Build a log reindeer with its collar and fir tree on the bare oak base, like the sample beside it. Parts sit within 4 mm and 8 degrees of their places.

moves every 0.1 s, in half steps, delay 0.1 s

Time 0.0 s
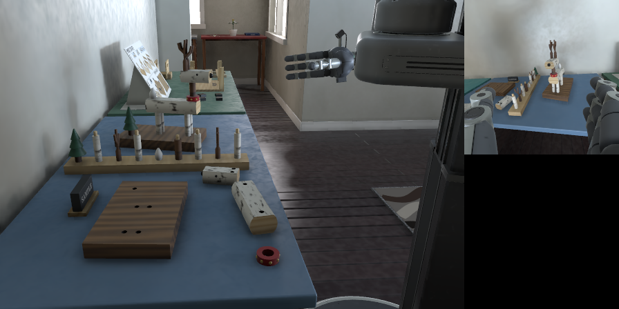C521 R558544565403507475477517596152t500408676i530590678m500590678r470590678e616447547

hold
Ri500503499r500503499
Ri500513494r500513494
Ri500520490r500520490
Ri500528482r500528482
Ri500522485r500522485
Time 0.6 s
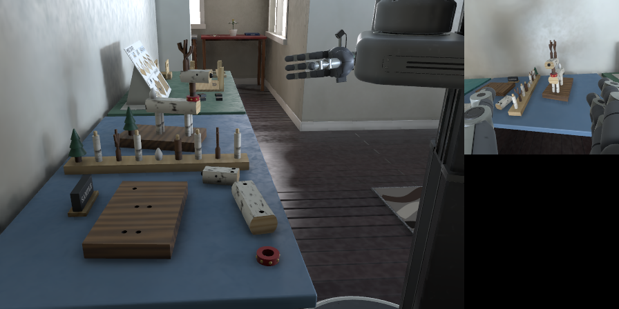C521 R558544565403507475477517596152t500408676i530605671m500590678r470605671e616447547

Ri500515489r500515489
Ri500507494r500507494
hold
Rt500501500i500501499m500499500r500501499
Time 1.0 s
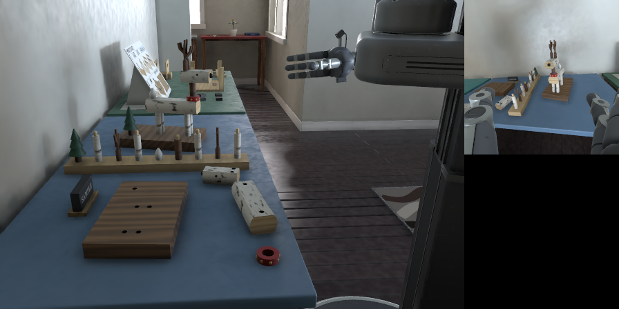C521 R558544565403507475477517596152t500407676i530623659m500590678r470623659e616447547

R486506487498496496500t500509500m500491500
R467516467495490491500t500512500m500488500
R467516467495490491500t500511500m500489500
R485508485t500509499m500490499
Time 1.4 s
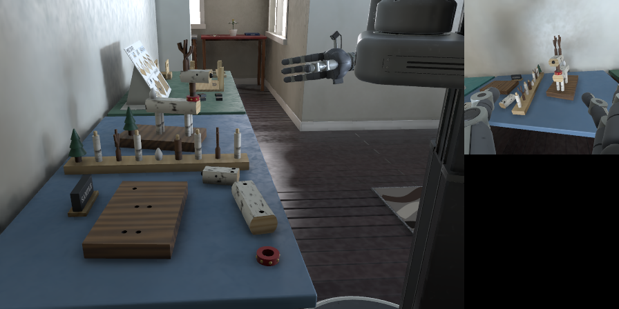C521 R554546560405510471473520594140t500417677i530622659m500580679r470622659e613447547

R501502497t500508499m500489499
Rt500507499m500489499
Rt500506500m500488500
Rt500507500m500487500
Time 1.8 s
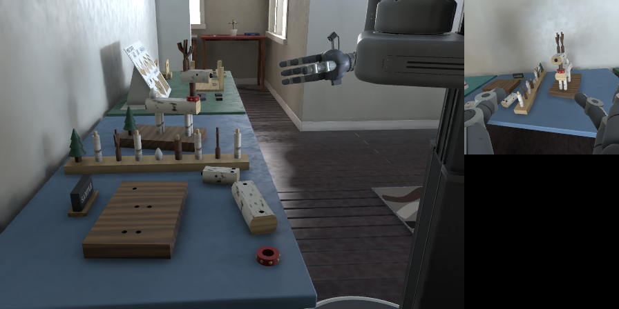C521 R553547559405511470472521594118t500426676i530623659m500567678r470623659e611446548

R499500498500498500500t500508500m500487500
R495502494t500509500m500487500
R489506488498496496500t500509500m500488500e497498499
R486508482499494494500t500509500m500488500e497496499
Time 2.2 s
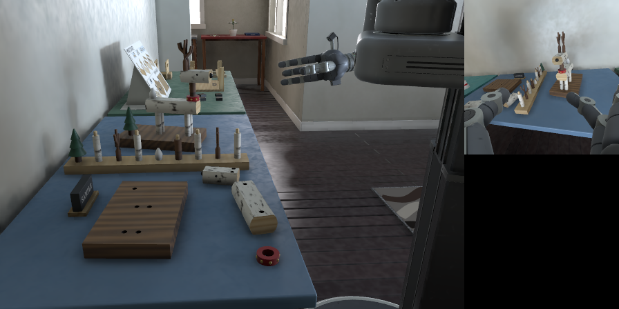C521 R552547558406511468471521593094t500434676i530623659m500552678r470623659e611447548

R484510479499494494500t500509500m500488500e497496499
R478514475496492493500t500510500m500488500e497498499
R474516468497490490500t500510500m500488500e496500500
R473518465497490490500t500510500m500488500e495494498
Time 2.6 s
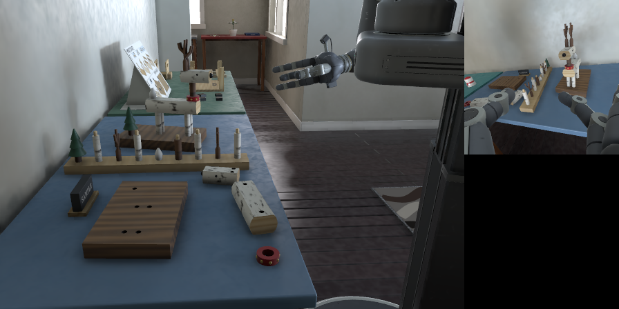C521 R548550553408515463467525591071t500444676i530623659m500538678r470623659e610446548

R469520462498490488500t500511500m500490500e493494499
R467522459497488486500t500512500m500495500e492492497
R466522457499488485500t500512500m500497500e492492497
R464522453501488484500t500512500e494490497
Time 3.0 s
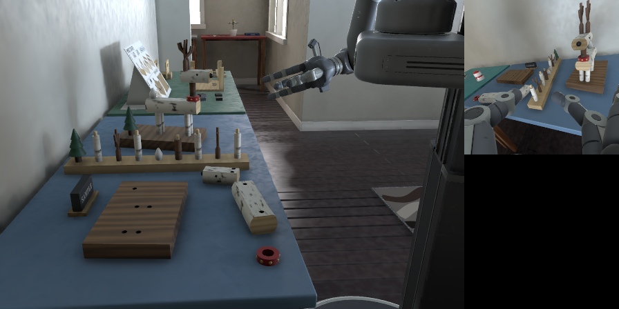C521 R541555544414523455462530587048t500456676i530623659m500527678r470623659e609445548

R463522451501488481500t500512500e494492497
R463524451501488481500t500501500m500498500e491490496
R463524454503488480500t500507498i500500499m500487497r500500499e489490497
R463524454505490479500t500505499i500502498m500500501r500502498e489488497
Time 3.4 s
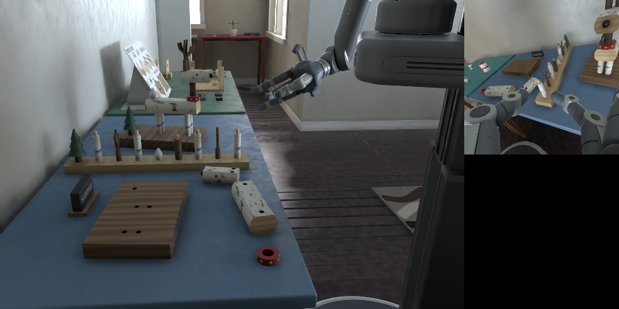C521 R533561533422534447458536584037t500465676i530623659m500525678r470622659e607444547

R463522456507492478500t500505500m500502501e491490496
R464522458507492478500t500504501e491488496
R465520459509494479500i500505496m500503500r500505496e488486495
R464516462512496480500t500502500i500505496r500505496e490486494
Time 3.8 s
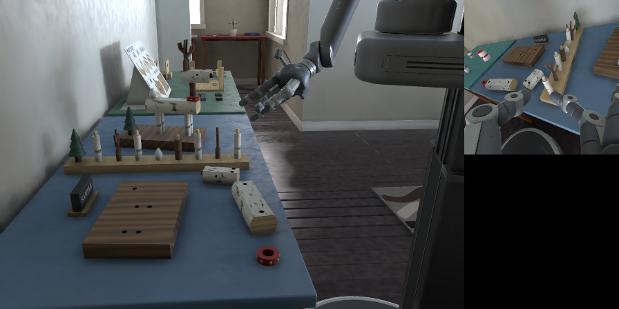C521 R525567523432548444459539583031t500470676i530621660m500525678r470621660e605442547

R465514467513498482500i500503497r500503497e492486493
R465510471514500484500e490486494
R465506476516502483500i500501499r500501499e492486493
R466504477517504484500i500503497r500503497e492486493
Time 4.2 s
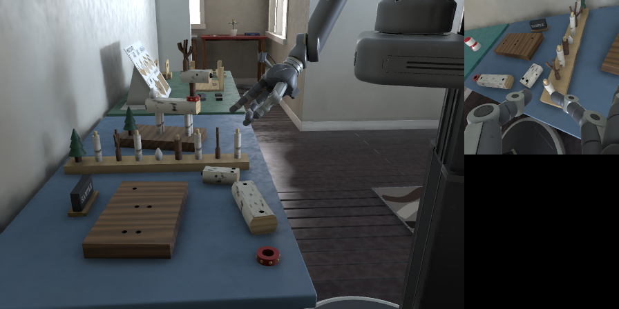C521 R517570516441562449463536586031t500472676i530622659m500526678r470622659e603440545

R465502480517504489500e490488494
R465498485518506491500i500503497e493490495
R467492488517506493500e495490494
R469488489518508495500e495490494
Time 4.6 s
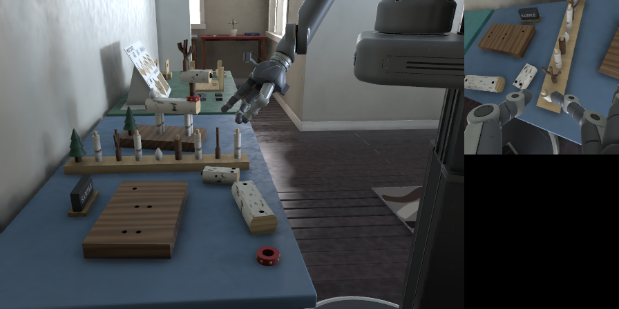C521 R509570512445573460469527591031t500472676i530622659m500526678r470623659e601437544

R469486492516508496500e495490496
R469484493515508499500
R472484494516508501500
R472480494514510502500
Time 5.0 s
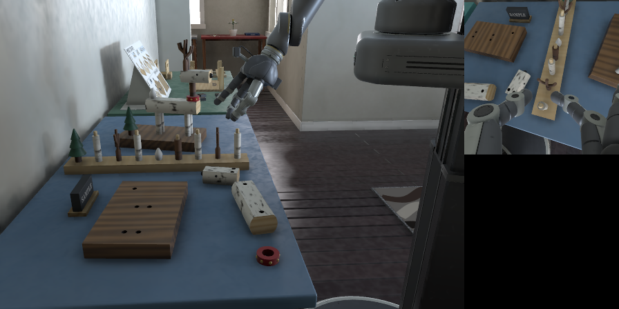C521 R502567511444578472476516596031t500472676i530622659m500526678r470622659e599435543

R474478493513508502500
R478480496511508503500e498496496
R480480497509508504500e499498498
R481480499509506504500e499498498
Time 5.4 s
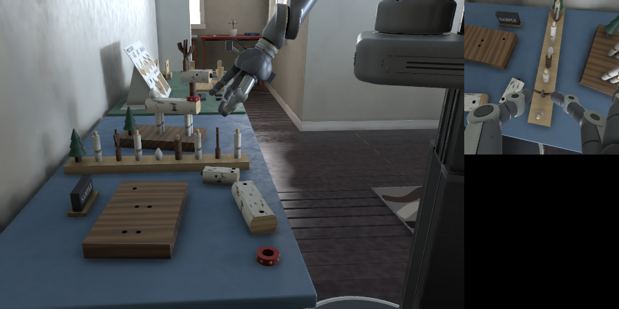C521 R497563510442580484482507598031t500472676i530622659m500526678r470622659e598433542

R486484498507504505500e499498498
R487486498505504504500
R490488498504504503500
R494492497504502503500
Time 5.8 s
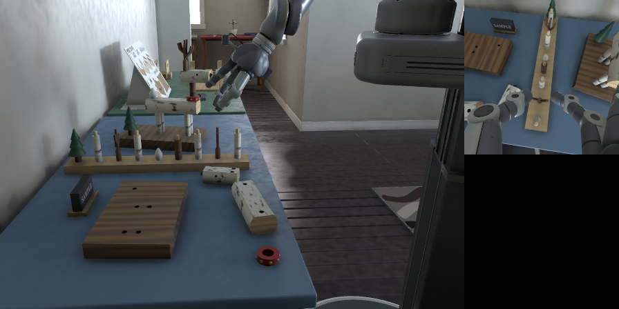C521 R493559510439579490485502599031t500472676i530622659m500526678r470622659e597432541

R496496497
R498498501
hold
hold
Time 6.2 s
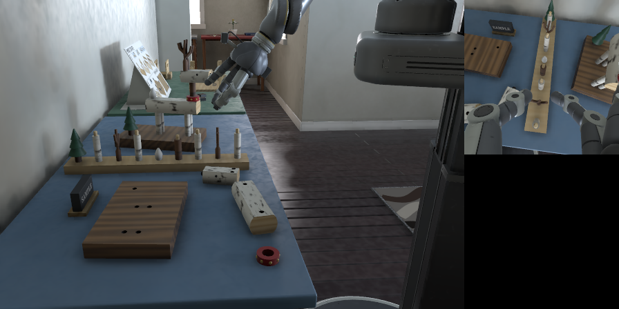C521 R492558510438578491486500599031t500472676i530622659m500526678r470622659e597432541

hold
R492520497500502500500
R482542496
R470566495
R464582496
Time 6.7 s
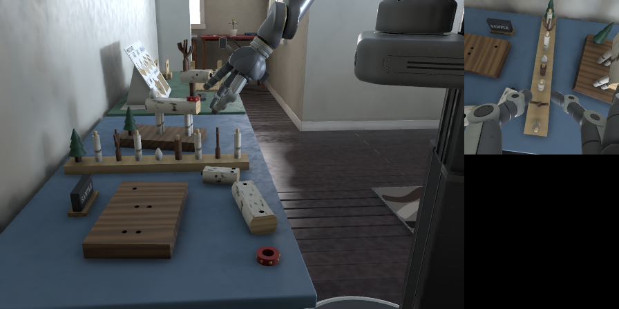C521 R491563509438578491487500599031t500472676i530622659m500526678r470622659e595437545

R461582494e452600538
R461572494e458586528
R468552494
R478532498
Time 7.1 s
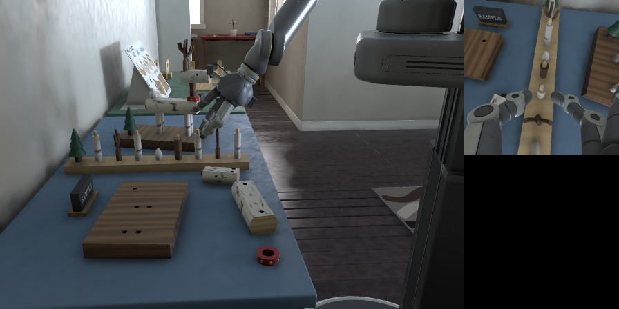C521 R482580508438578491486500599031t500472676i530622659m500526678r470622659e584458553

R490512498
hold
hold
R500500500t500504500i500502498m500496500r500502498
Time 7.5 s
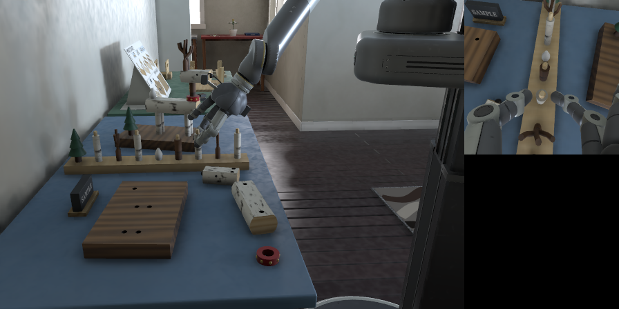C521 R479585508438578492487500599031t500472676i530622659m500526678r470622659e581462554

Rt500505500m500495500
hold
Rt500505500i500503497m500495500
Rt500505500m500495500
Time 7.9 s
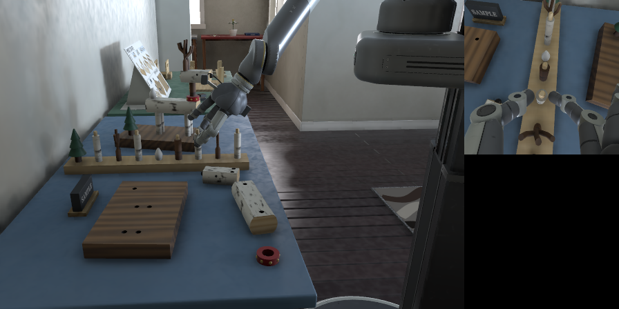C521 R479585508438578492487500599022t500476676i530621660m500521678r470621660e581463554

Rt500505500m500495500
Rt500505500m500495500
Rt500504498i500503497m500492497
Rt500513494i500500499m500478490r500499500
Rt500522489i500497503m500466481r500496503
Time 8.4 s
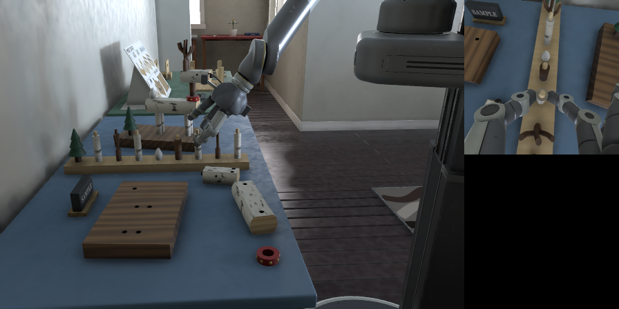C521 R479585508438578492487500599015t500480676i530621661m500518679r470621660e581462554

R500498500t500524489i500494505m500464480r500493506
R500482500i500494505m500464480r500494504
R500466496i500493505r500496503
R496456479i500494504r500496503
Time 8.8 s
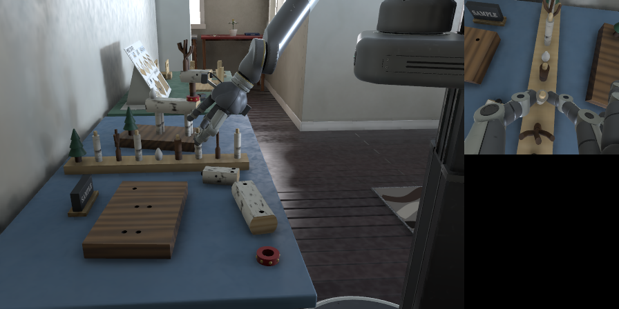C521 R479583508438578492487500599012t500481675i530615666m500517677r470613667e581461553

R491458457i500496503r500494504
R485470429i500495503r500497502
R478482406500498500500e441510490
R477492395i500498501r500499500e430526491
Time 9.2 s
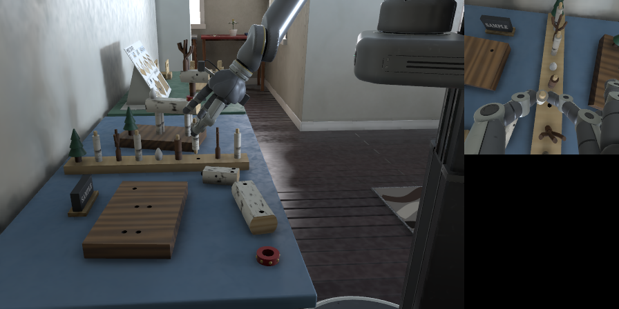C521 R477575498438578492487500599012t500481675i530608670m500517677r470607671e576453550

R477498395i500497501e421530487
R477498395500498500500i500497502r500498501e415532479
R478500394i500496502r500495503
R478500394500498500500i500496502r500494503
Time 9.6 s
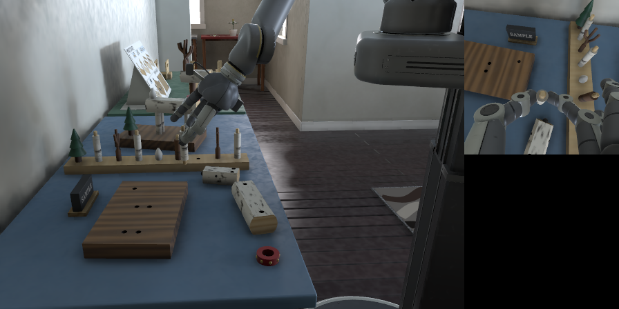C521 R472573475438578491485500599012t500481675i530604672m500517677r470606671e559460547

R478500394e406530454
R478500394500498500500e410532448
R477498395i500497501r500497501e412526440
R478498397r500496502e415522432
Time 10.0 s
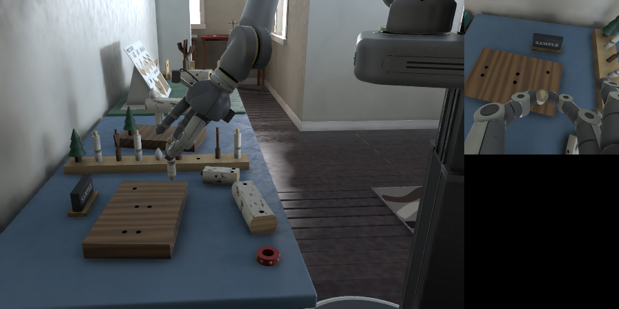C521 R467574451439578490484500599012t500481675i530600674m500517677r470600674e538466537

R478498394500498500500e420520429
R477500395i500497501r500497501e424522420
R478500397499498503500e431520416
R480502402e441518422
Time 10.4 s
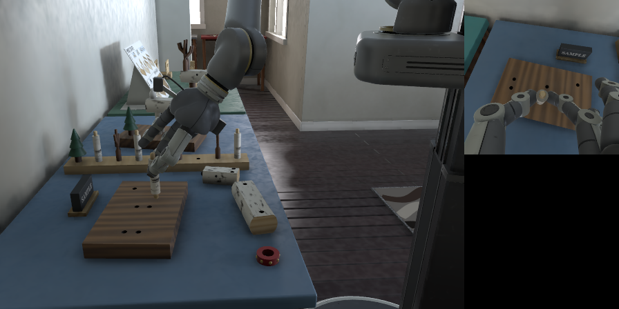C521 R462573428439578490483500599012t500481675i530596676m500517677r470596676e519471520

R481506413500498500500e451522424
R490518442
R494524471
R498516492
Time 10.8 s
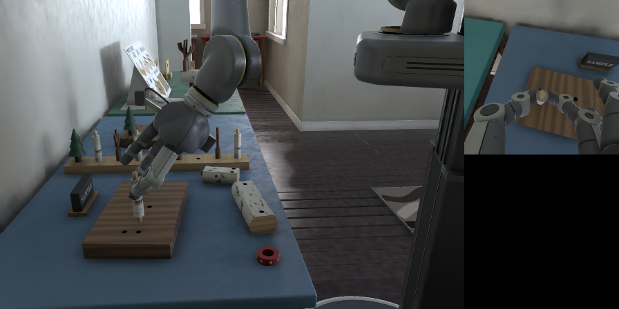C521 R458576409439578489482499598012t500481675i530595676m500516677r470594676e508476504

hold
hold
hold
R501502502
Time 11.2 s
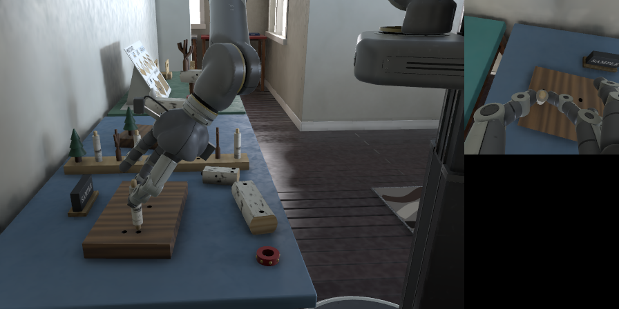C521 R458578408439578489482500598012t500481675i530595676m500516677r470595676e507478503

R499506503503500501500
R498510501
R499510498
R502510499
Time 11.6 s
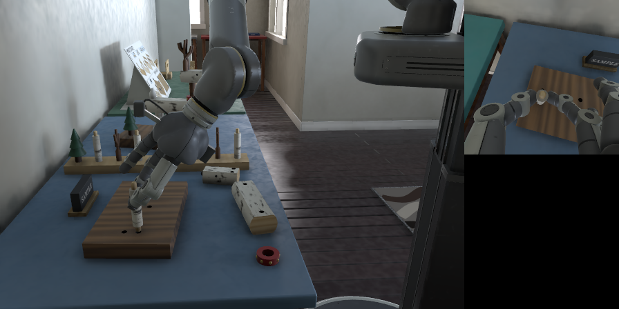C521 R458580408438578490482499598012t500481675i530595676m500516677r470595676e507478502

R500510500
R500512500
R500512500
R500510500e500516500
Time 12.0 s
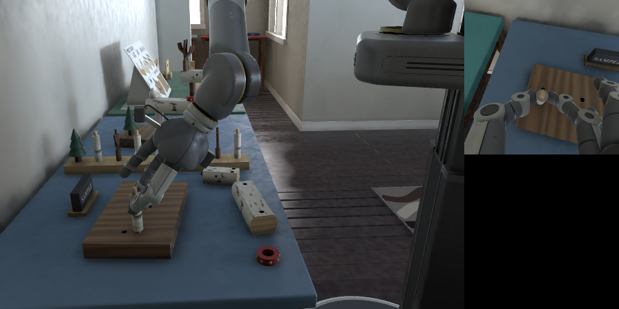C521 R458582408438578490482499598012t500481675i530595676m500516677r470595676e507480501

R503508501
hold
hold
hold
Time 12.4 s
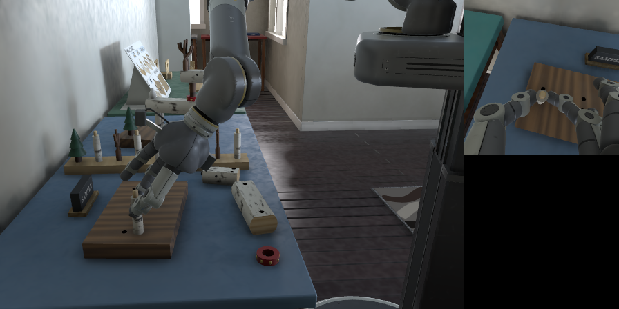C521 R458583408438578490482499598013t500481675i530595676m500517678r470595676e507482502

Rt500518493m500472487
Rt500506498m500490497
Rt500499500m500501500
Rt500498500m500502500
Rt500497500m500503500
Rt500496500m500503500
Rt500493500i500514493m500507500r500514493
Ri500520489m500506500r500520489
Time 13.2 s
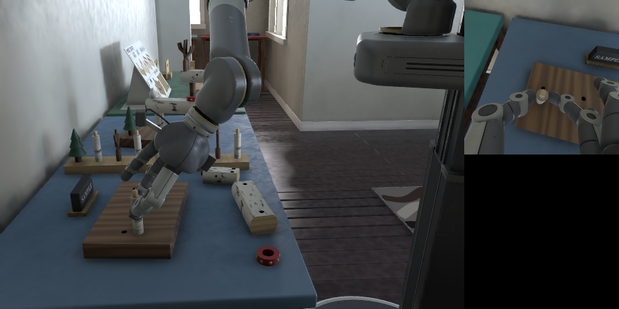C521 R458583408438578490482499598019t500478675i530595676m500520678r470595676e507482502

Ri500522486m500504500r500522486
Ri500516489r500516489
R500496500i500511491r500511491
R511484503i500507494r500507494
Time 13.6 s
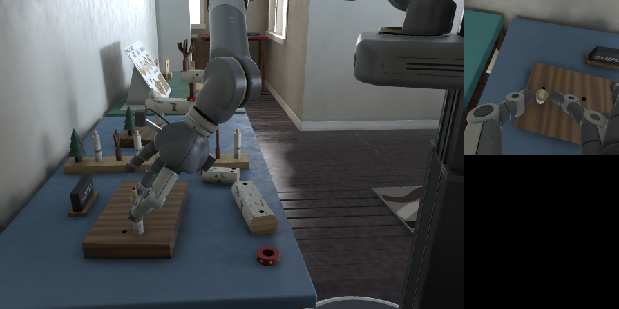C521 R458583408438578490482499598030t500472675i530617663m500526678r470617663e507482502

R523470506
R524460517i500505496
R517458532t500497500m500503500e520464530
R498462553501504502500r500501499e529466546
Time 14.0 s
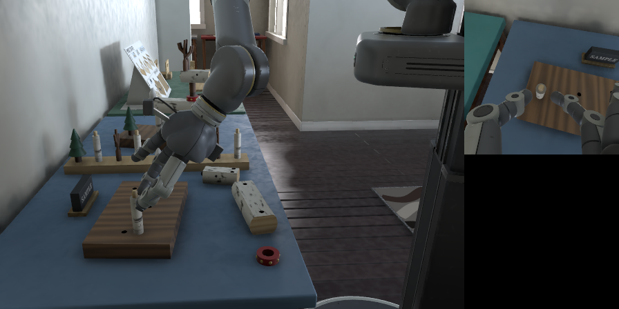C521 R462578410438578490482499598030t500472675i530620661m500526678r470624658e508477504

R479470572499506503500m500503500e539470557
R463480585498506501500e547474564
R452486590498506501500e549478563
R448490590499506503500e546484553
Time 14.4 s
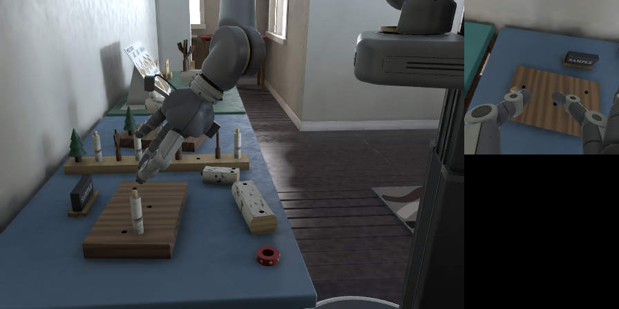C521 R458571425437577492486499599036t500469675i530623658m500529678r470624657e517470516

R445496590501506502500e542490546
R442498591501506502500e539492540
R443498590499506503500e536492535
R443500590499506503500e531494529
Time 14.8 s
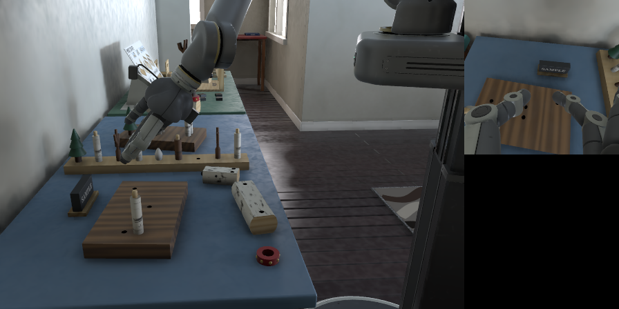C521 R445569445436576495490499599036t500469675i530623658m500529678r470625657e526467527

R443500589499506503500e525498523
R443498589499506503500e524496519
R443498589499506503500e519496515
R443498589499506503500e512500510
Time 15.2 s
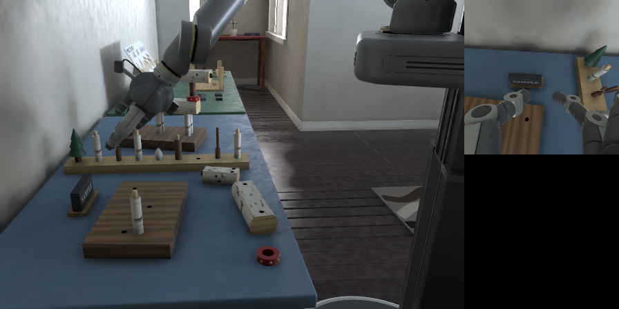C521 R432569465434575497495499600037t500469675i530623658m500529678r470625657e532466532

R443498589501508502500e509502509
R443500589501506502500
R442504587499506503500
R439510582499506503500
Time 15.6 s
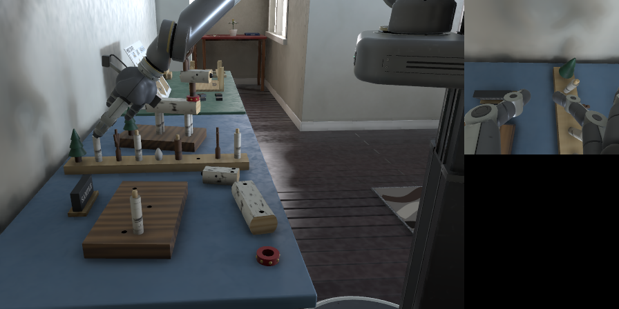C521 R419569485433574500499500600037t500469675i530623658m500529678r470625657e534465534

R438516571499506503500e480518488
R447520550e477526487
R464522526e477528487
R482514509
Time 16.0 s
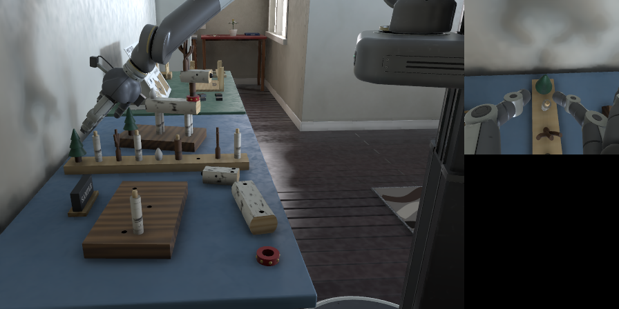C521 R406572501432573502503500600037t500469675i530623658m500529678r470625657e530468531

R496504500500502500500
hold
hold
R488512499
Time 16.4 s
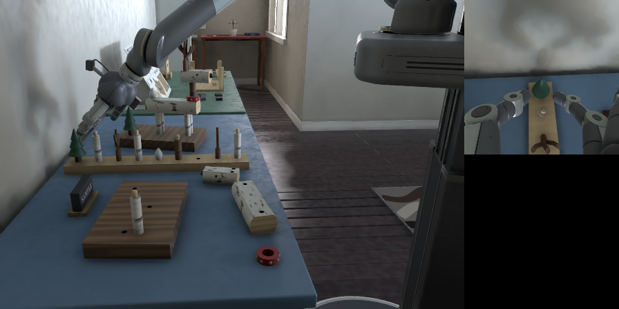C521 R404574502432573502504500600037t500469675i530623658m500529678r470625657e529470530

R478524500
R470532500
R469534501
R473528500
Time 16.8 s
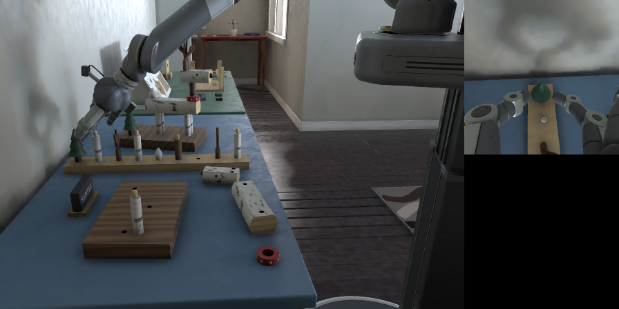C521 R400579502432574502504500600037t500469675i530623658m500529678r470625657e525474527

R482520500
R491508500
hold
hold
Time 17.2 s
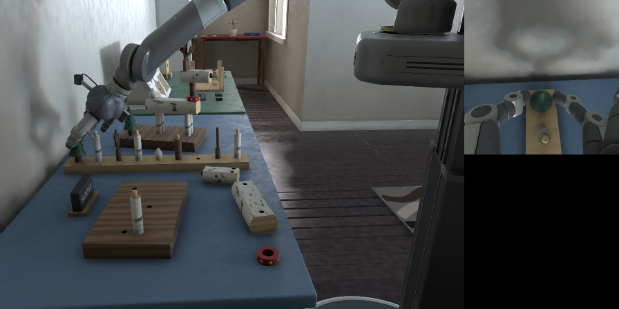C521 R395583502432573502504500600037t500469675i530623658m500529678r470625657e521478524

Rt500503500m500496500
Rt500504500m500495500
hold
Rt500504500m500495500
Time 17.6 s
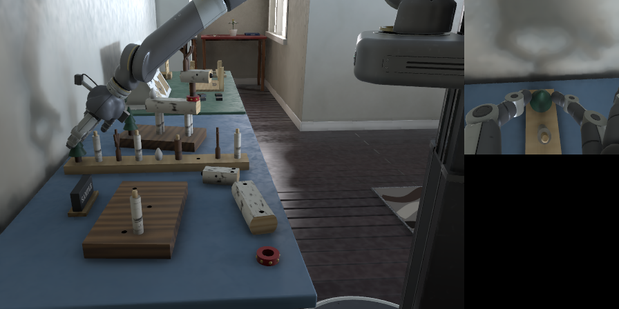C521 R395583502432573502504500600031t500471675i530623658m500526678r470625657e521478524

Rt500504500m500495500
Rm500495500
Rt500504500m500495500
Rt500504501m500495500
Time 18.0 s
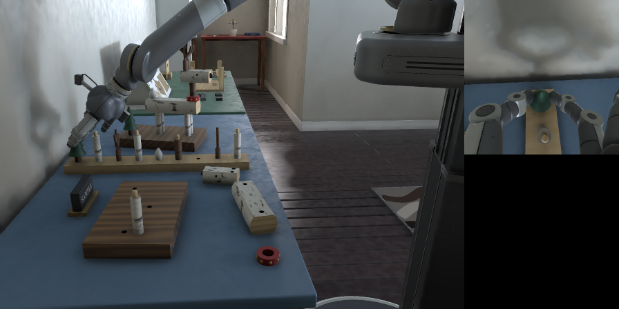C521 R395583502432573502504500600022t500475675i530623658m500521678r470625657e521478524

Rt500504499i500501499m500492497r500499501
Rt500513495i500498502m500478490r500496504
Rt500521490i500494505m500466482r500493506
Rt500523489i500491507m500464481r500493506
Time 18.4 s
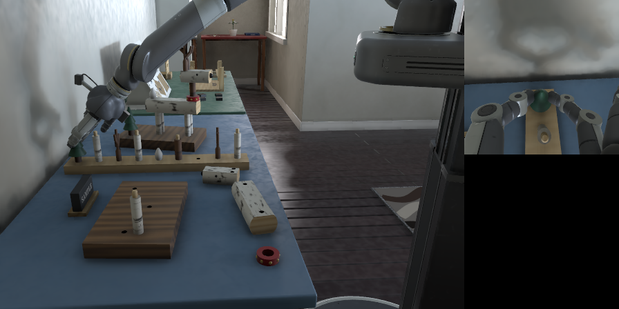C521 R395583503432573502504500600018t500477675i530622660m500518678r470623658e521478524

R502496499t500524490i500491507m500463481r500492506
R499482498t500523490i500492506r500492506e504490503
R501464497i500492505r500492506e507478505
R507446492500500500500i500492505r500492505
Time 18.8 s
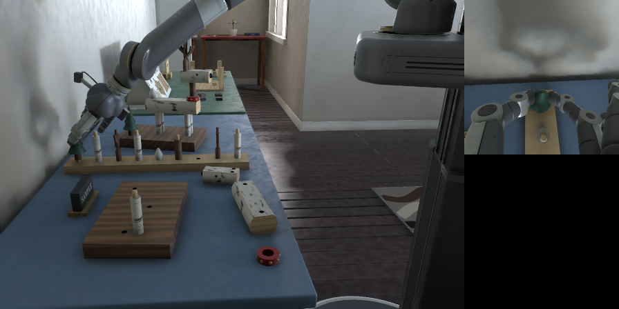C521 R395581503432573503504500600016t500479675i530612667m500518677r470613666e522477524

R516434487i500494504r500492505
R535438468500498500500i500493504r500492505
R553448450r500492505e530454518
R565466439500496500500i500497502r500492504e532468522
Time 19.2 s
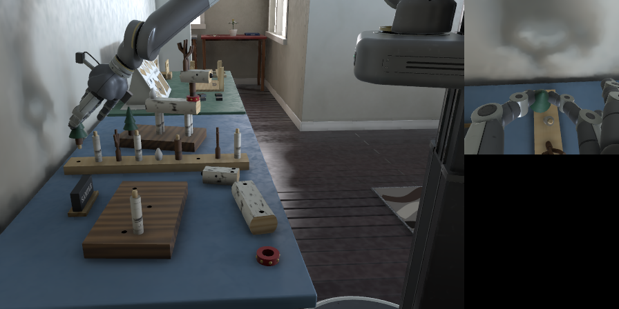C521 R401568497432573502503500600016t500479675i530603673m500518677r470604672e525466526

R573484433i500497501r500495502e529480521
R576496429e523492517
R577504426499496498500i500499500r500496501e517502516
R577508426i500497501e511506512
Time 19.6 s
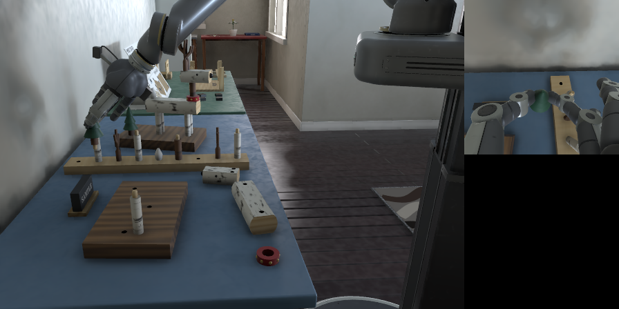C521 R417564482432573501501500600016t500479675i530599675m500518677r470598675e532461530

R577512426500496500500i500496502e504512507
R576516429e500516504
R574518430499498498500e493522499
R568526435499498498500e487530498
